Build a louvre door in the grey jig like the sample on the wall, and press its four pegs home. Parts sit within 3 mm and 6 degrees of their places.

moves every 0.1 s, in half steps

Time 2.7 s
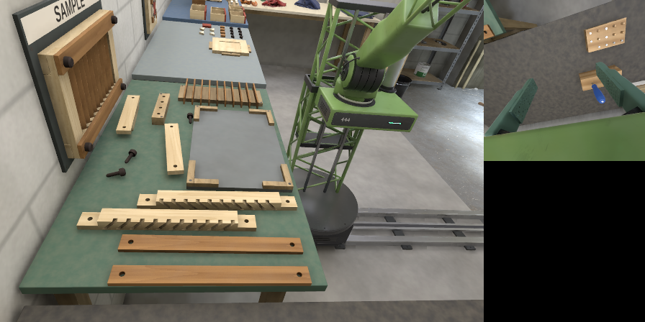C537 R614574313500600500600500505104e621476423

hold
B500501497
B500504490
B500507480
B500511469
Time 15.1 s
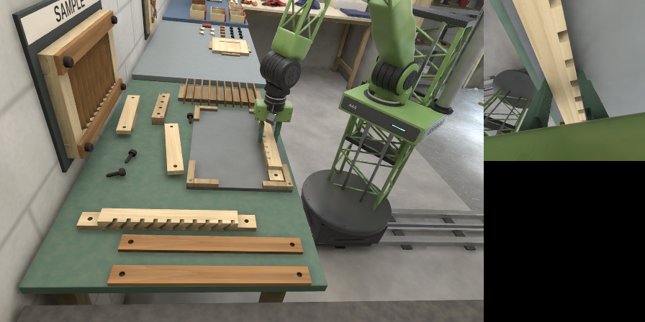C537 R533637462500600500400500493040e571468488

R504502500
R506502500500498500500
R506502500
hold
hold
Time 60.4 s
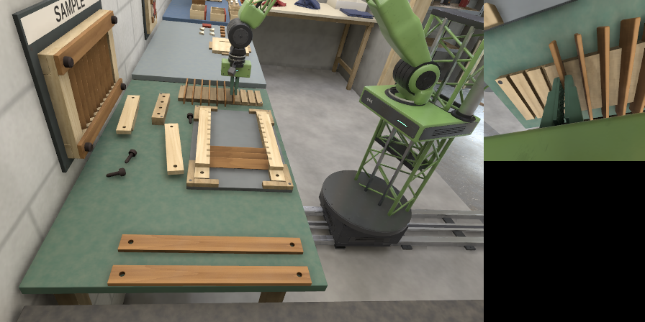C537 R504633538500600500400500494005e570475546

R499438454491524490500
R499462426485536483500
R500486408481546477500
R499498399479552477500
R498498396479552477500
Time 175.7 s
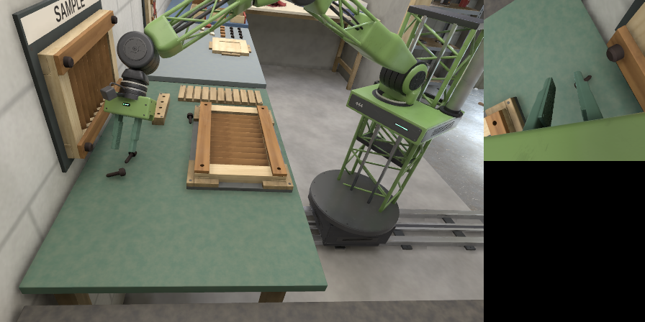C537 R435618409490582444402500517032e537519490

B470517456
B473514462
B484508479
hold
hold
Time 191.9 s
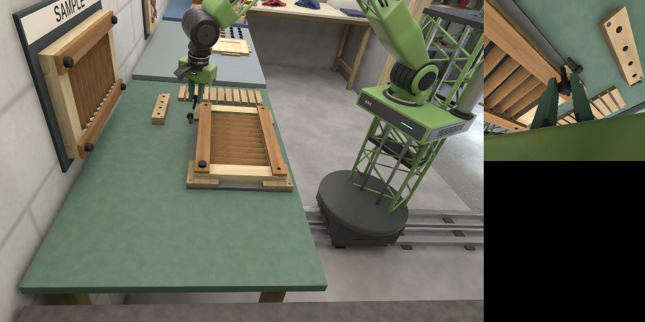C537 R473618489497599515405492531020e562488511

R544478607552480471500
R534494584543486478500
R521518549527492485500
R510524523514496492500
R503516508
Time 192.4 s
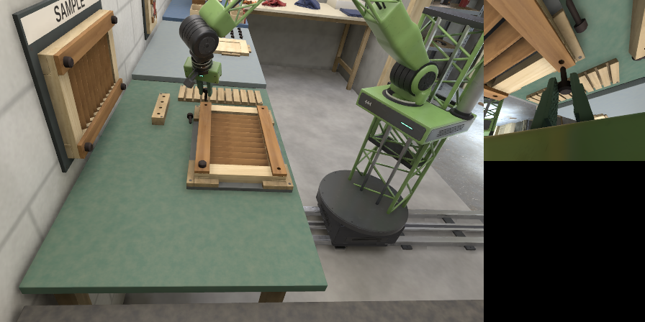C537 R479620504508591540402499521020e560491510

hold
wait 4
R498500499
hold
hold
hold
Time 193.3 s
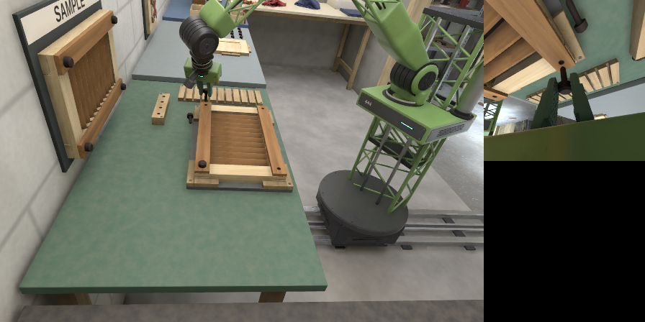C537 R479620504508591540402499521020e560491510

R501508498501500498500
R499516497
R499518497
R500514500
R500514500
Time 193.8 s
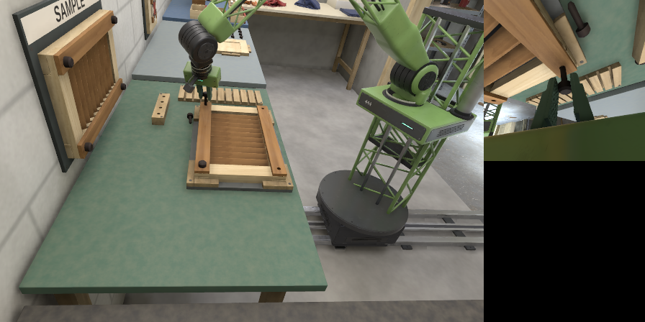C537 R479624504509591541402500521020e558494509

R500516500
R500516500
R500516500
R500516500
R501516498
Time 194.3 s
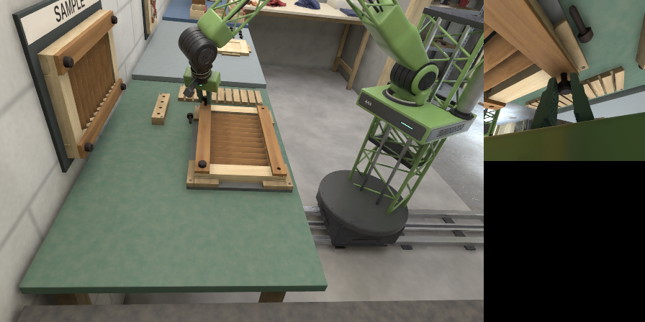C537 R479628504509591541402500521020e557496509

R500512500
R500506500
hold
hold
R500500500
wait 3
R500500500500500500511
hold
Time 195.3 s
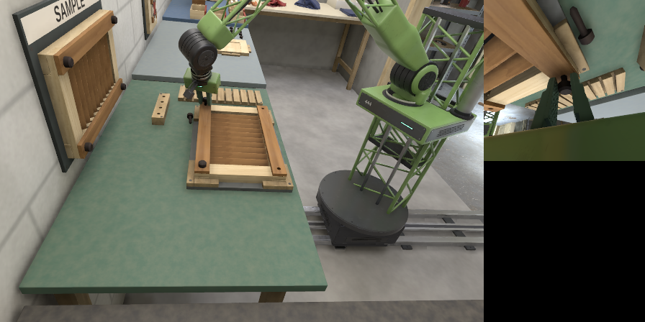C537 R479628504509591541402500521021e556496509

hold
hold
R499494497
R498478493
R497466490497502501469
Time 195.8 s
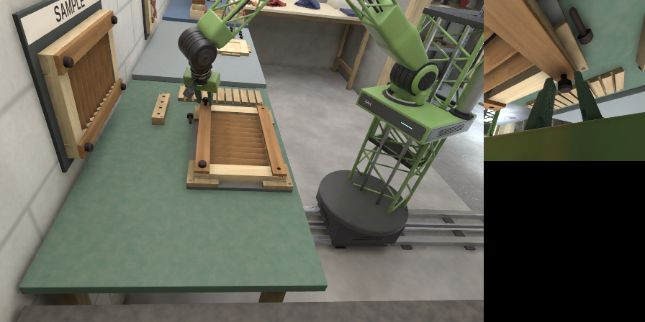C537 R479626503509591541402500521032e557495509

R498464493490508503500
R500474496485514505500
R502486501477520508500
R502496501471524512500
R500498504467526513500
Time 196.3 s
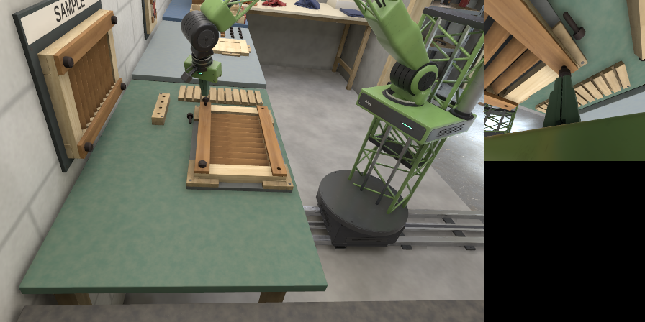C537 R479621502507597524406498535000e561488515

R499498502470526512500
R499498504471524512500
R500506500477520510500
R500520500485512505500
R498530499493504502500
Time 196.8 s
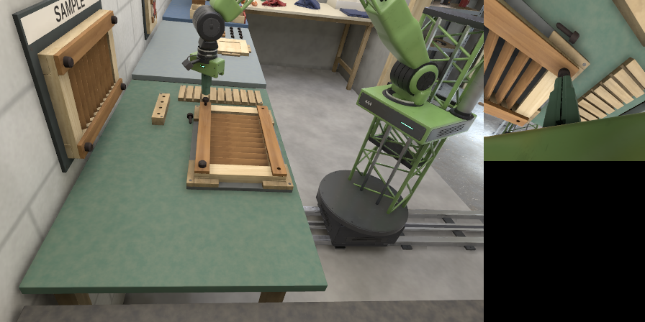C537 R479622503500600501415500553000e563483524

R500528500
R502516501
R500518500
R500522500
R501524498
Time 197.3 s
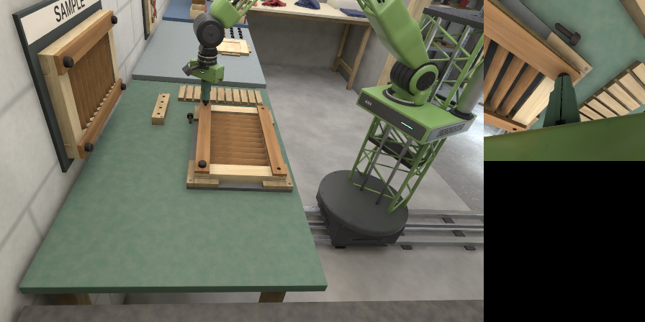C537 R479627503500600500415500553000e561485524

R501524498
R501524498
R501520498
hold
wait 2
R501510498
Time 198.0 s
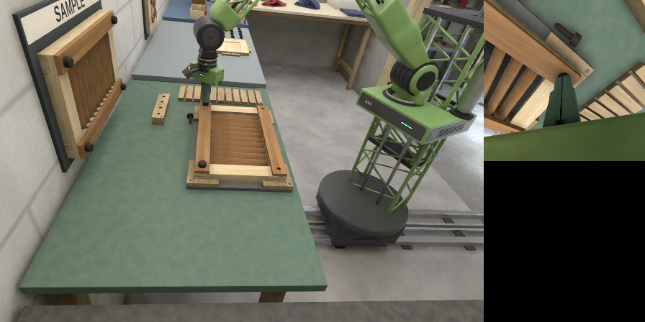C537 R478629503500600500415500553000e560486524

R501500498
R501478498
R496458499500496500519
R484450496500480500500
R469460490500464500500
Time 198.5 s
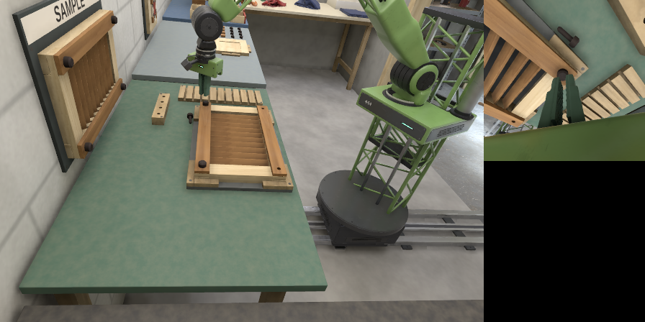C537 R476620502500600500410500544015e562483525

R460480486500450500500
R456494485500444500500
R453500484500442500500
R453500484500442500500
R455500484500444500500
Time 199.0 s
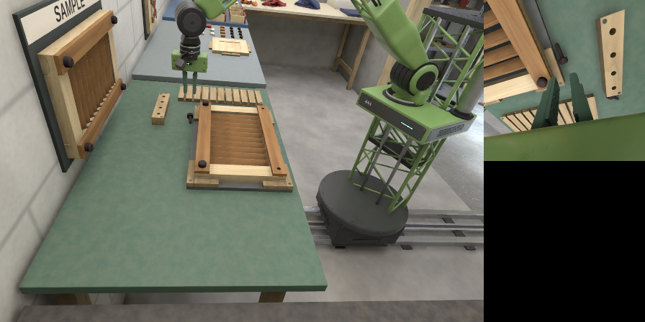C537 R464618498500600500400500493019e557490523

R455502484500444500500
R452502485500442500500
R452500485500442500500
R455500484499442502500
R455500484499444502500
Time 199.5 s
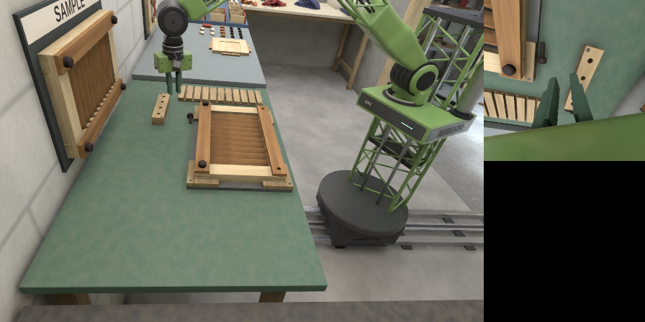C537 R451618494500600500418500442019e550499520

R456500485500446500500
R458502486500450500500
R468500489500460500500
R477500493499472502500
R488500497499484502500
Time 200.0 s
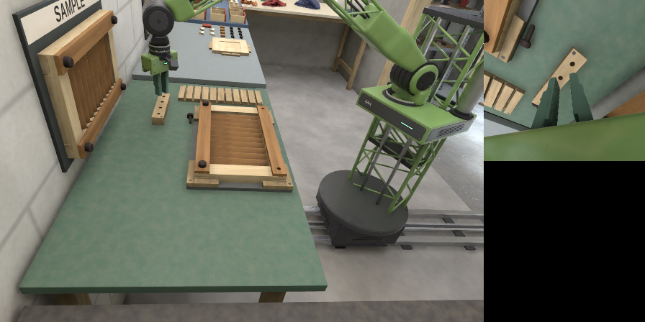C537 R443618491500600500445500416019e545508519

hold
hold
hold
B500500499
B500500489
B500500472
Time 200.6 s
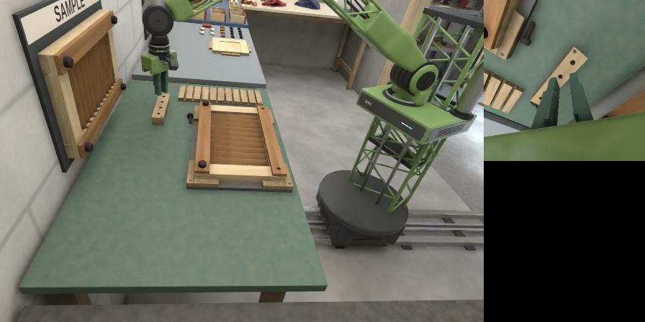C537 R442618493500600500445500416019e544508520

B500500456
B500500449
B499501453
B499500468
B500500487
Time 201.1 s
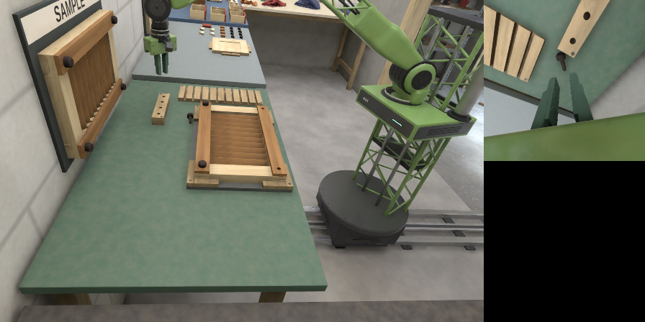C537 R434618536500600500432500426019e539508546

R499500497
hold
hold
hold
hold
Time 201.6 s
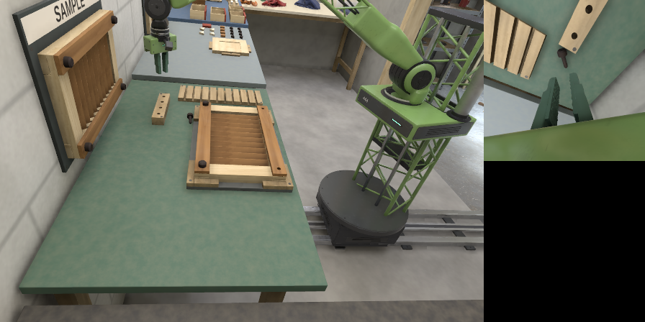C537 R434618536500600500432500426019e539509546

hold
R500522500
R501544498
R501564498
R503568499
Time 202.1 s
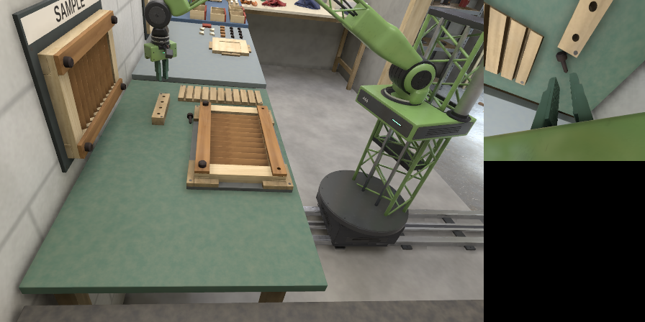C537 R434627536500600500432500427019e537512546

R502570501
R502568501
R502554501
R500540500
R500520500
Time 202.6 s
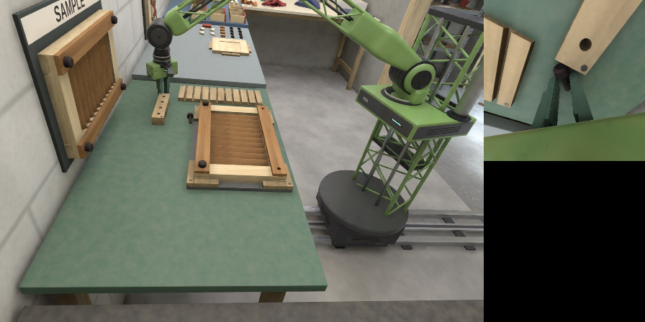C537 R434643536500600500432500427019e533520545

hold
R500498500500500500491
R498500499500500500481
hold
hold
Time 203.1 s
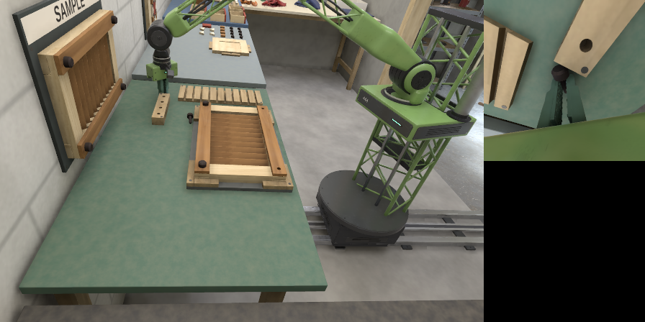C537 R434643536500600500432500427009e533520545

hold
hold
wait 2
R500478500
R500456500
R500436500
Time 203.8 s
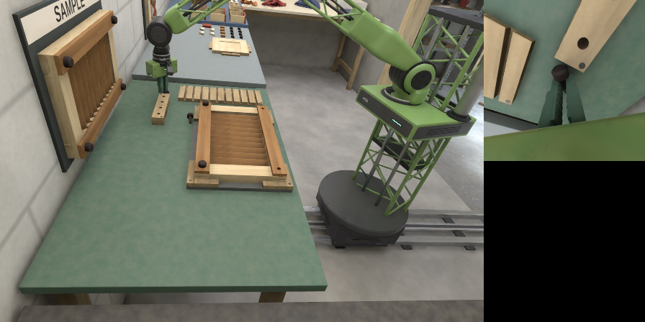C537 R434639536500600500432500427009e534518545

R496438505500496500500
R478458524500480500500
R459484540500466500500
R456514541501466498500
R465528534500472500500
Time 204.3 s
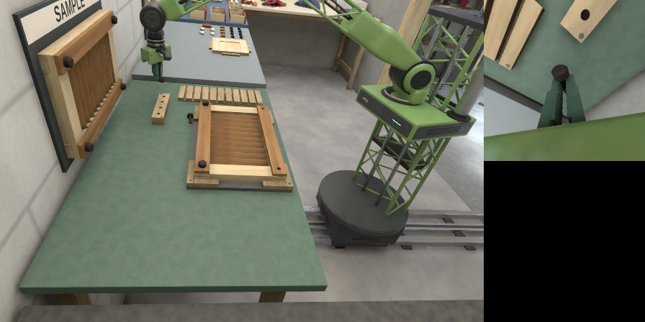C537 R427630542500600500448500415009e532520549

R479540520500484500500
R493548508500494500500
R498550499
R500542500
R500526500
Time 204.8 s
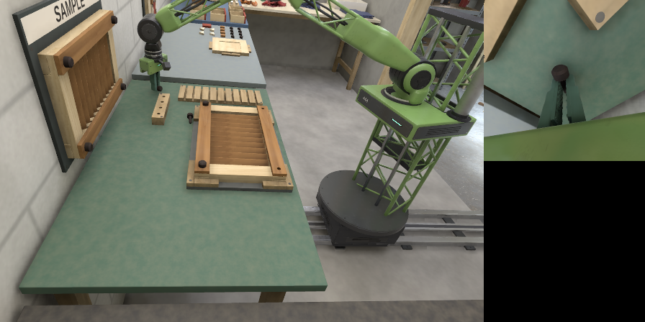C537 R425642545500600500454500411009e528529551

hold
hold
hold
R500500500500500500510
hold
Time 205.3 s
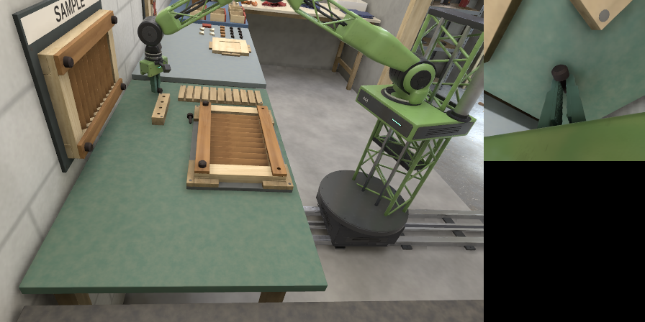C537 R425643545500600500454500411011e528529551

hold
hold
R500496500
R500478500
R500458500502496501513
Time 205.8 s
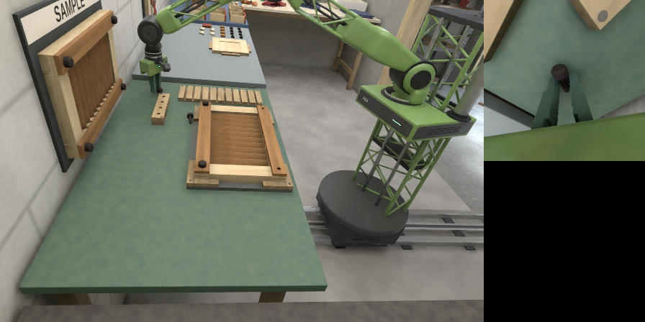C537 R425642545500600500454500411019e529528551

R504454500507476503500
R506466500513456505500
R506478500519442505500
R506488500522434504500
R509494499523432502500
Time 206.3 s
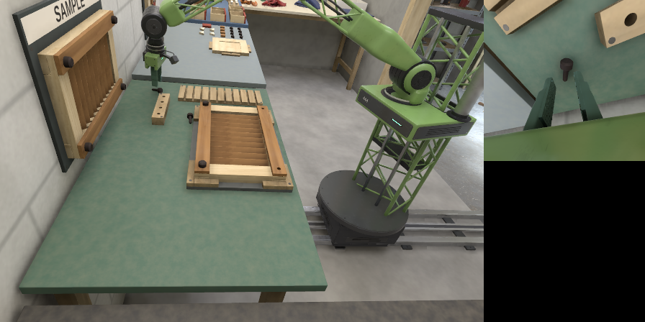C537 R426633545494599512494512401032e533519546

R508492501521434502500
R507492498522434500500
R507494498522434498500
R507492498523434496500
R507492498523434496500
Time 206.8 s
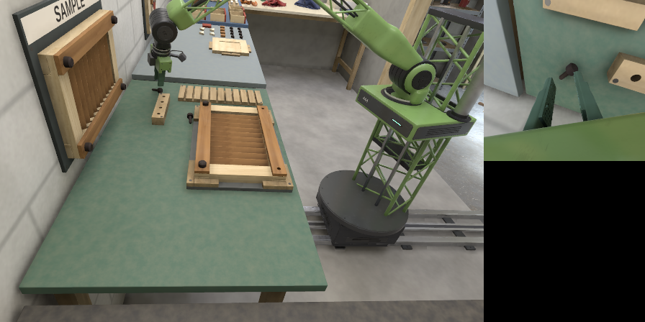C537 R428631545483595525553530421032e538512541

R506494496526434495500
R506490496526434495500
R506492496524436492500
R507494498525436491500
R506494496525436491500
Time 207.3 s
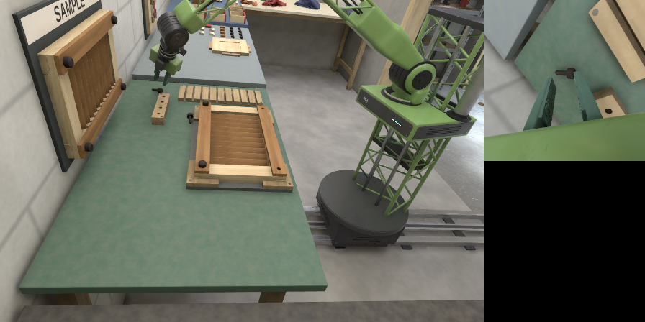C537 R430630544471590532589538475032e542506538

R507490494525436491500
R507492494525436491500
R507494494525436491500
R507492494528436489500
R507490494528436489500
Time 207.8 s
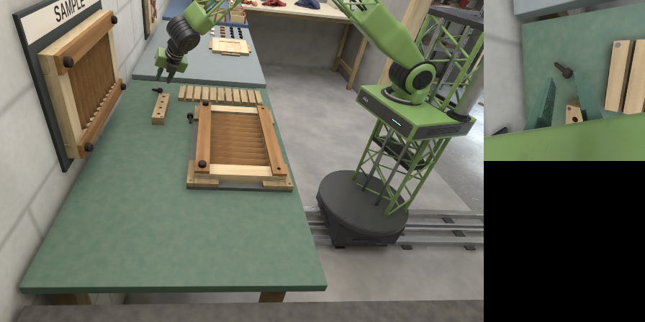C537 R431627542459586532588527540032e546500537

R507492494528436489500
R507496494528438489500
R505500493527442491500
R501506496523448492500
R495520502516464493500
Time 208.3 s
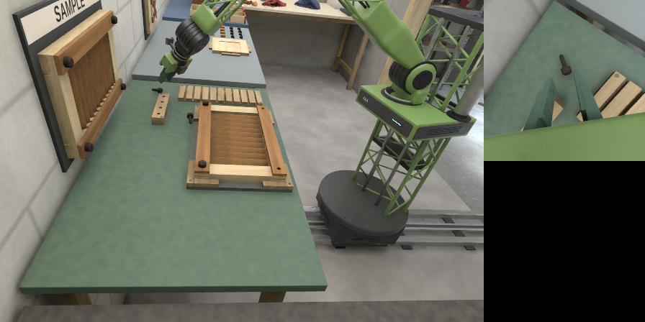C537 R433627541450582527553504585032e548496537

R487532506508482497500
R490526505503494499500
hold
hold
hold
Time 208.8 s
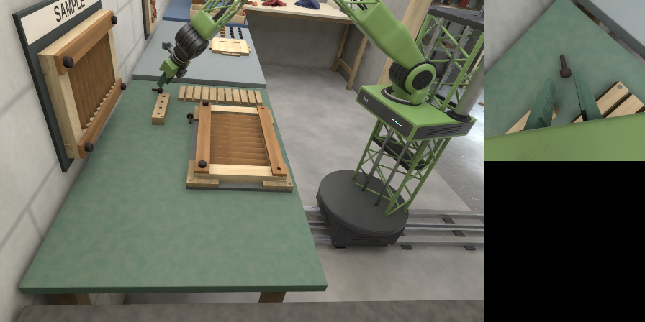C537 R431631542449582526546500589032e546500538

R492514503500498500500
R486526509
R480536513500498500500
R479532511
R481528510
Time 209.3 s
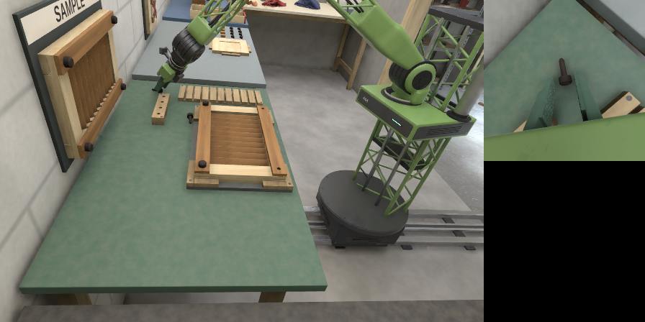C537 R427638544449582525544500590032e542505539

R486522508
hold
R499504502
hold
R500502500500500500468
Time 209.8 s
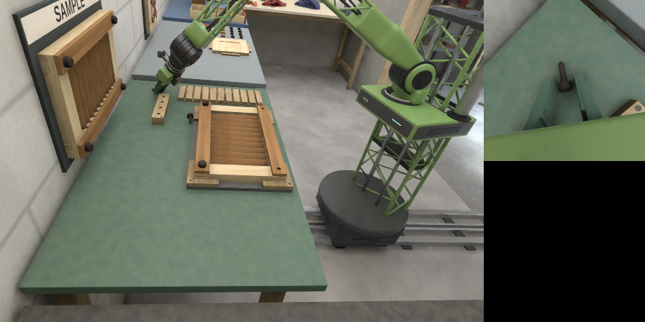C537 R425641545449582525544500590032e540508540

hold
hold
hold
hold
hold
